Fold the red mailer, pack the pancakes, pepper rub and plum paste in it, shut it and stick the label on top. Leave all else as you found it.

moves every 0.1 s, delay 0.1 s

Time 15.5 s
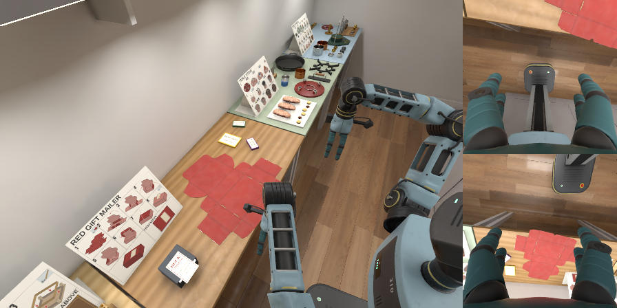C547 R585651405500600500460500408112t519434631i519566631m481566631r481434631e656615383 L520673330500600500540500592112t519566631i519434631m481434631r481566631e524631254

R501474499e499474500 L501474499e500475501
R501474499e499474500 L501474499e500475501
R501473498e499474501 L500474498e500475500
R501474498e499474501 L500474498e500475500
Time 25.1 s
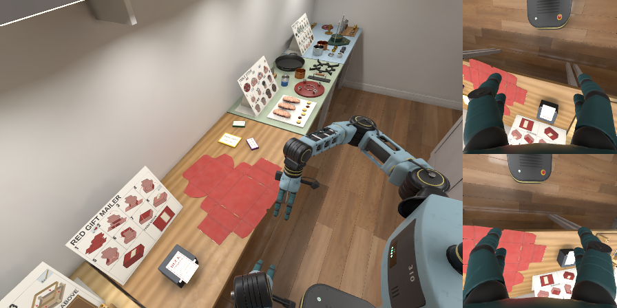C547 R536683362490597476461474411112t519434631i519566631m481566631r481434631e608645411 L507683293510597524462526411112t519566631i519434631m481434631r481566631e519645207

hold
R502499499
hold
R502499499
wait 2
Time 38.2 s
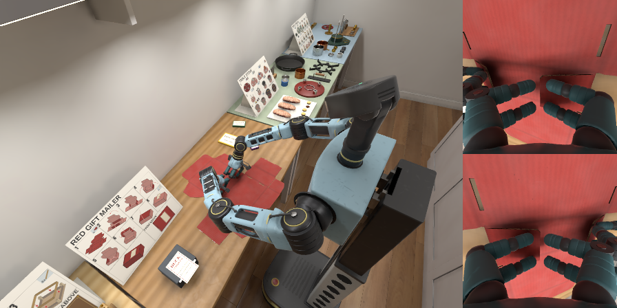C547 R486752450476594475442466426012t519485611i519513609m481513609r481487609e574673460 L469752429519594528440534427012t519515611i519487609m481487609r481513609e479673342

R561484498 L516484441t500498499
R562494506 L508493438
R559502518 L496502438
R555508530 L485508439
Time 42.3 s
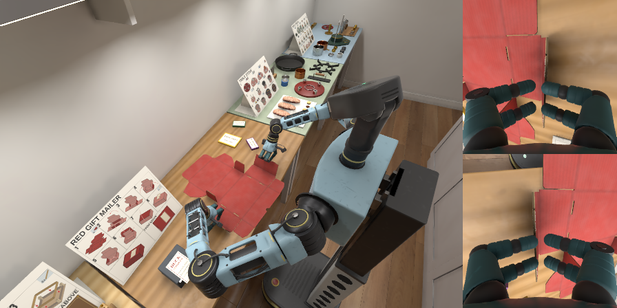C547 R532746467479594474441466426006t518491606i519513609m481513609r481491606e614665474 L464746381521594527441534427006t517509606i519487609m481487609r481509606e473665299

R479509473t501496505r500496504 L522509526t501504505r500503504
R481515475t501494506r500494505 L520515525t501506505r500505505
R483520477t501493506r500493505 L519520522t500508506r500507506
R486524480t500492506r500493505 L516525519t500509506r500508506
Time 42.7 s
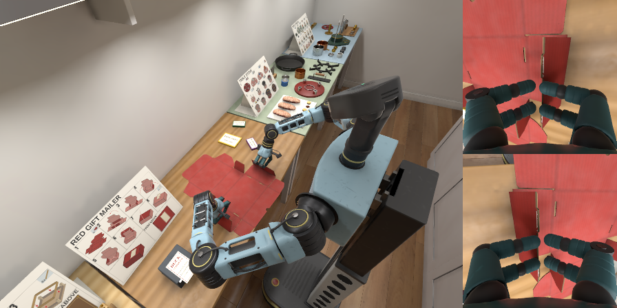C547 R524747457479594474441466426004t518493606i519513609m481513609r481492606e607668473 L471747391521594527441534427004t519507605i519487609m481487609r481507605e472668306

R488524482t500495503r500498501 L515524516t500502501
R492526485 L512526511t500500499r500504502
R495524489r500501499 L509524507t500498498
R498500491t500499500e495499500 L507500504e499499505
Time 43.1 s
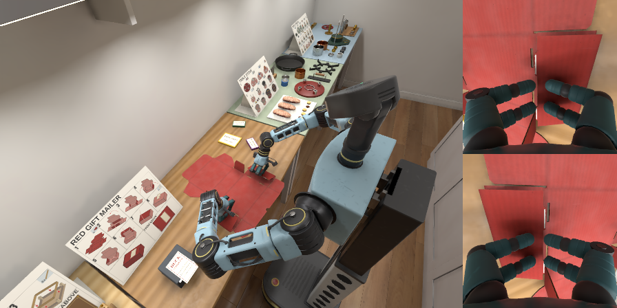C547 R519757451479594473441466426012t518485611i519513609m481513609r481486610e600674470 L476757397522594526441534427011t519514610i519487609m481487609r481514610e474675314

R502472491e505486507 L509472500e494486494
R513456487t500500499 L516455490r500501500
R526456482t501501499 L524456479
R539463477t501502499 L531463468
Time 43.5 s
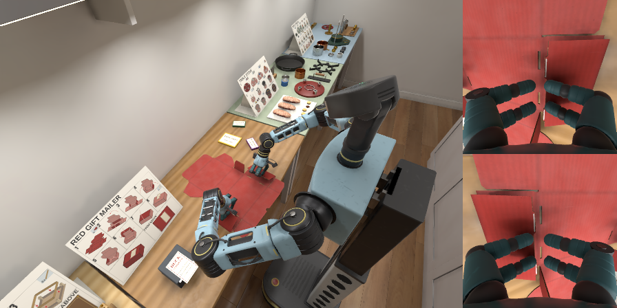C547 R521749447479594474441466427012t518484611i519513609m481513609r481487609e605669473 L480749396521594527441534427010t519513609i519487609m481487609r481515611e472669308

R546470476t501502499 L534470461499500500500r500499499
R551482482501500498500t500502499 L530482454498500501500r500498499
R553496490503500497500 L522495450496500502500
R551511499504500496500 L513511450495500502500
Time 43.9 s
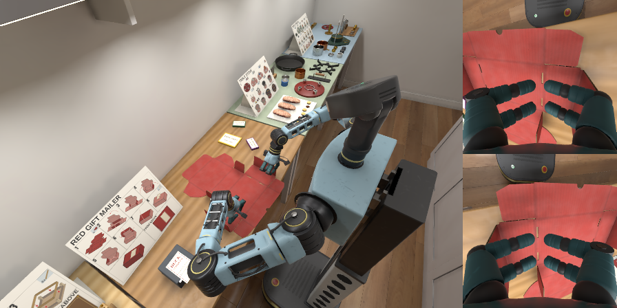C547 R537740440479594475441467426010t519487610i519513609m481513609r481487609e620663474 L491740383520595526441533426010t519513609i519487609m481487609r481514610e474664294

R545524505503499496500 L506525455495500502500
R531540507501499498500 L500540469498501500500
R515548506498500500500 L497548483501501499500
R505538504498500501500 L497538494
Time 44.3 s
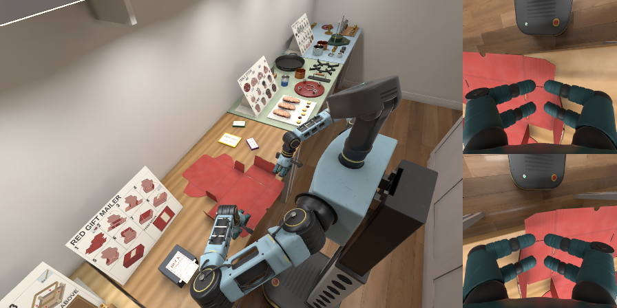C547 R551750442482596478440471425010t519487610i519513609m481513609r481487609e626664473 L492749369518596522440529425010t519513609i519487609m481487609r481513610e477665288

L498520498502500499500
R501505501500500501500 L500505499
R502500499
hold
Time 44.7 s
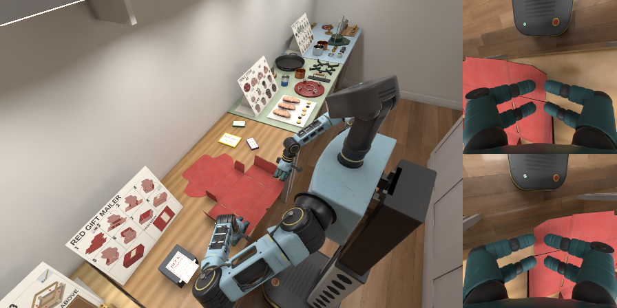C547 R551757442481595476441469426010t519487610i519513609m481513609r481487609e626666472 L492757368520595524441531426010t519513609i519487609m481487609r481513610e478666288

R500501500 L501500500
R498507501499500501500 L500507502e498502505
R497514502e492504501 L499514503501500499500e498504508
R497518502498500502500 L499519504502499499500
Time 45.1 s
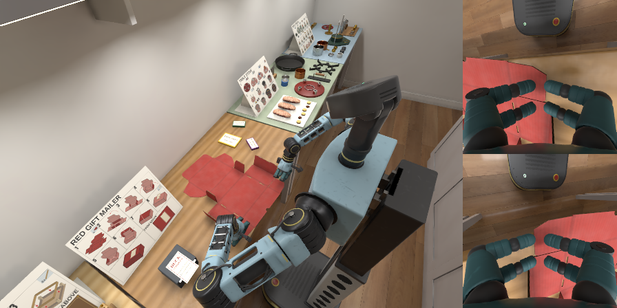C547 R551758442480595476441469426010t519487610i519513609m481513609r481487609e626666472 L492757368520595524441531426010t519513609i519487609m481487609r481513610e478667289

R496518502 L499519504502499498500
R496513499499500501500 L502513505
R495506495 L504506505
R495502493r500499501 L506502506501500500500
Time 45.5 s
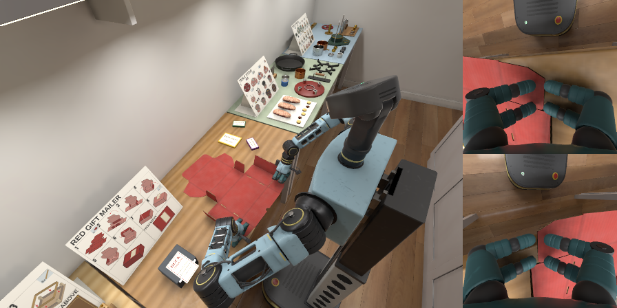C547 R549764443479594474441466426010t519487610i519513609m481513609r481488608e622669472 L491764370521594526442534426009t519512608i519487609m481487609r481512608e477670292

R495499492 L507500507t500501501
R495490493r500498502 L507491507
R495480492499499501500t500501499r500499502 L507481507t500500502
R494473490r500501501 L508473509
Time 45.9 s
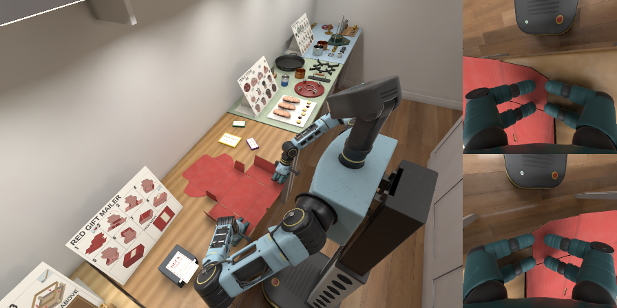C547 R548763442479594474441467426012t519485610i519513609m481513609r481485609e622669472 L492763371521594526442534426012t519515609i519487609m481487609r481515609e477670292

R492471487r500503500 L511470512t500496499r500496499
R488473482t500505497r500505500 L514472516t500494498r500495498
R485477479t500506496 L517476520t500493497r500493497
R482483475t500507496r500506500 L520483524t500492497r500493497
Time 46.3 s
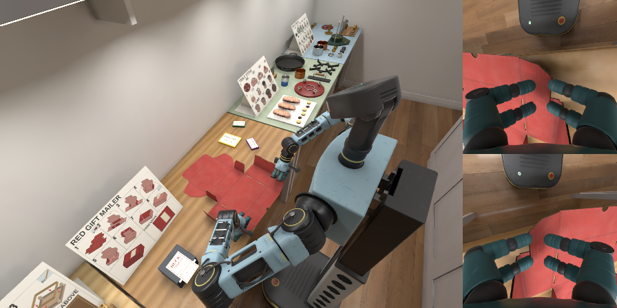C547 R546752439478594475442466426013t519484610i519513609m481513609r481484609e623666473 L495752374521594526442533426014t519517611i519487609m481487609r481517611e476666292

R481489473r500505502 L522490527r500493498
R480496471 L523497528
R480500472t499500501r500498507 L523501528r500501504
R481504473t500498502r500494510 L522506527t500504505r500504505
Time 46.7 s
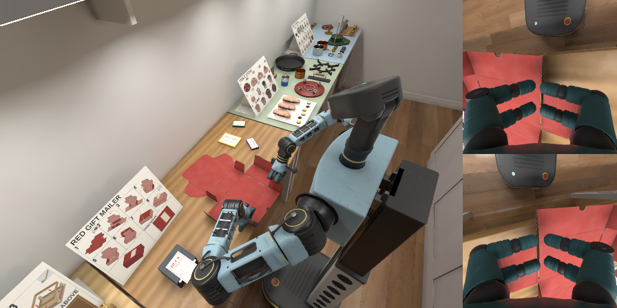C547 R539747430478594474442466426007t519490607i519513609m481513609r481495602e615669473 L501747383521594527442534426003t519506604i519487609m481487609r481506604e475669299

R481507474t500497502r500491512 L521510525t500507507r500507507e499513529
R483512475r500488512 L519514522t500509508r500509508
R483516477t500498501r500488510 L517518520t500509507r500509508
R486518479r500492504e476513492 L516518518t500504502r500504502
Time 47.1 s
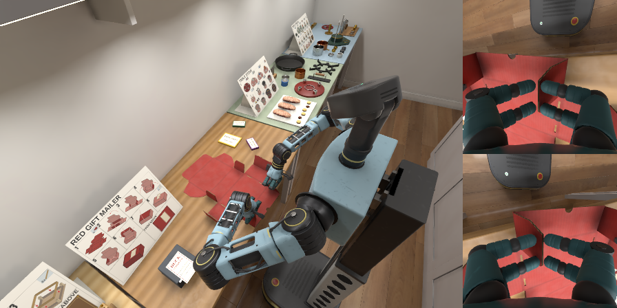C547 R532750422479594473442466426009t519488608i519513609m481513609r481488612e607675471 L508750392522594526442534426009t519512610i519487609m481487609r481511610e475674309

R488521482500500500500 L514521516t500501499r500502500
R491525486r500497499 L512525512t500499498
R494522490r500499498 L508522509r500500499
R498497496r500501497 L503497503500500501500r500499499
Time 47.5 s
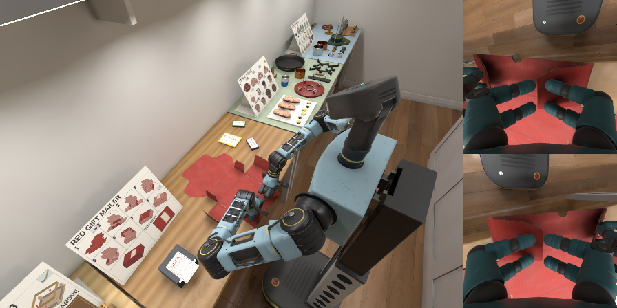C547 R528758416479594473442466426010t519487609i519513609m481513609r481482614e600679468 L513758397522594527442534426011t519514610i519487609m481487609r481514610e477680315

R501467502502500499500r500502497 L497467498499500502500r500499499
R501448511506500496500r500502498 L489447496495500505500
R501444518510500492500r500502498 L482445495490500508500
R499447525514500489500r500503498 L476448495485500511500
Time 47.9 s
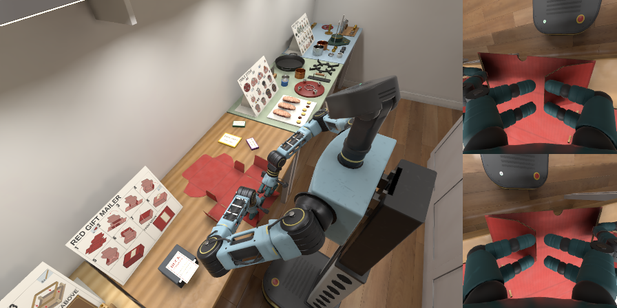C547 R528748418481595477441470425010t519487609i519513609m481513609r481484610e600674470 L511748397518595524441530425010t519513609i519487609m481487609r481513609e474674315

R498452527516500487500r500502499 L474453496483500512500e488471524
R498467520512500490500 L481466497487500509500e492479520
R499483510507500494500r500501500
R501494502
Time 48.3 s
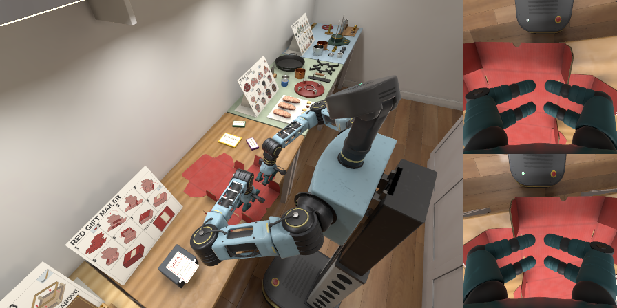C547 R527734426493599492438490422010t519487609i519513609m481513609r481486609e594667472 L503734395507599508438511422010t519513609i519487609m481487609r481513609e471667321

hold
L500499499
hold
Rt500498503i500502503m500502503r500498503
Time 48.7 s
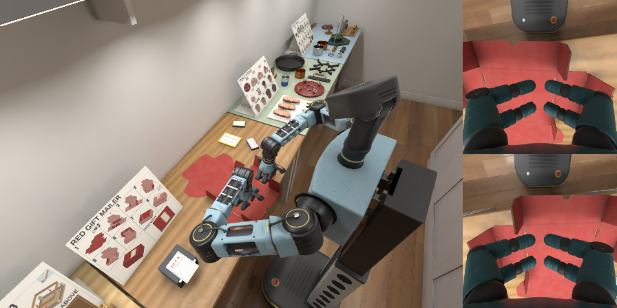C547 R527733427495600493438491422010t519487609i519513609m481513609r481487609e594667472 L502733395506600507438509422010t519513609i519487609m481487609r481513609e471667321

Rt500488514i500512514m500512514r500488514
Rt500470522i500532522m500532522r500468522
Rt500457519i500546519m500545519r500455519
Rt500462510i500542511m500541511r500458511
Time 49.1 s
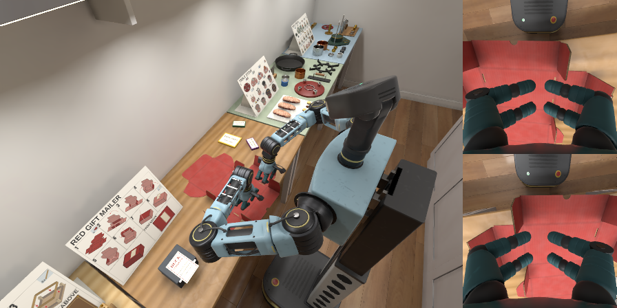C547 R527733427495600493438491422045t519468627i519530626m481530625r481470626e594667472 L502733395506600507438509422010t519513609i519487609m481487609r481513609e471667321

Ri500526503m500525503r500474503
Rt500488499i500514499m500514499r500486499
hold
hold
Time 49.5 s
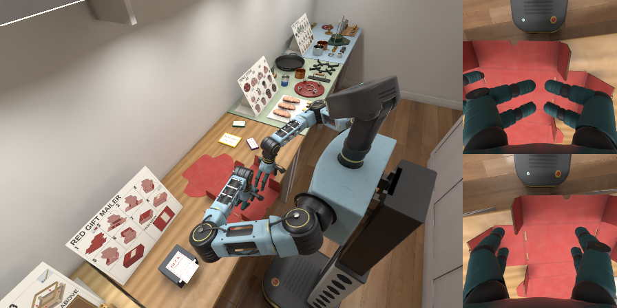C547 R527733427495600493438491422112t519436632i519564632m481564632r481436632e594667472 L502733395506600507438509422010t519513609i519487609m481487609r481513609e471667321

Lt500501503i500498503m500498503r500502503
Lt500512514i500488514m500488514r500512514
Lt500530521i500468522m500468522r500532522
Lt500543519i500455520m500455520r500545520
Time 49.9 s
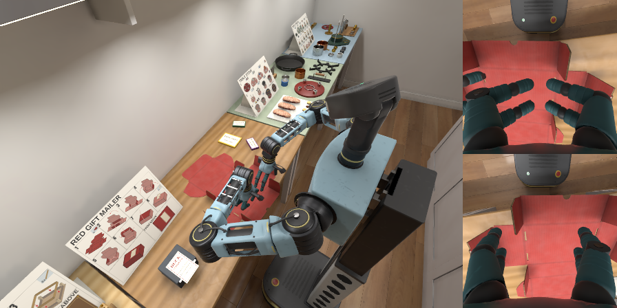C547 R527733427495600493438491422112t519434631i519566631m481566631r481434631e594667472 L502733395506600507438509422021t519519618i519482616m481482616r481518616e471667321

Lt500538510i500458511m500458511r500541511
Li500475502m500474502r500525502
Lt500512498i500486498m500486498r500514498
Lm500494499
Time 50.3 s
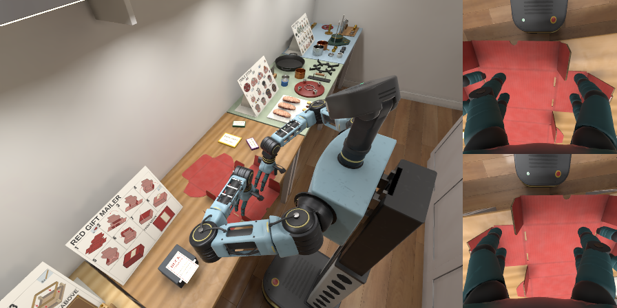C547 R527733427495600493438491422112t519434631i519566631m481566631r481434631e594667472 L502733395506600507438509422109t519563632i519438632m481438632r481562632e471667321

hold
Lt500491500i500504500m500503500r500497500
Lt500478504i500517505m500501500r500497500
Lt500470504m500501499
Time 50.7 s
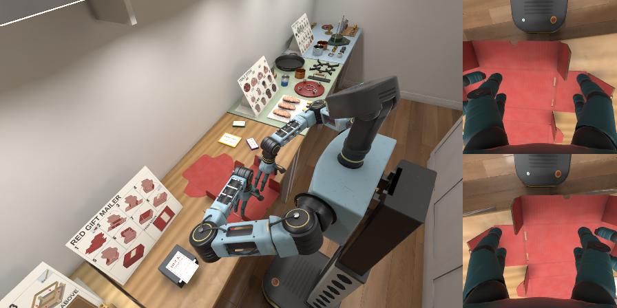C547 R527733427495600493438491422112t519434631i519566631m481566631r481434631e594667472 L502733395506600507438509422102t519557632i519439632m481437631r481563631e471667321

Lt500471501i500517504m500503500r500496500
Lt500478498i500516502m500503500r500496500
Lt500485496m500503500r500495500
Li500510500r500495500
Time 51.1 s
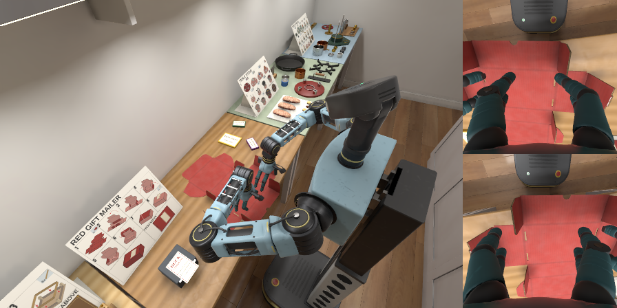C547 R527733427495600493438491422112t519434631i519566631m481566631r481434631e594667472 L502733395506600507438509422056t519528633i519456636m481439631r481559631e471667321

Li500508499r500494500
Li500507499r500494500
Li500506499r500494500
Li500506498r500495499
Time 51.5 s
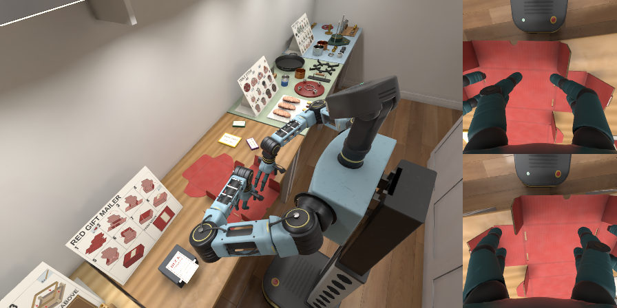C547 R527733427495600493438491422112t519434631i519566631m481566631r481434631e594667472 L502733395506600507438509422040t519523631i519466635m481440631r481552631e471667321

Li500506498r500496500
Li500505498r500498500
Li500506498
R490502503501500500500t500512500i500488500m500488500r500511500 L500500498500500501500i500506498
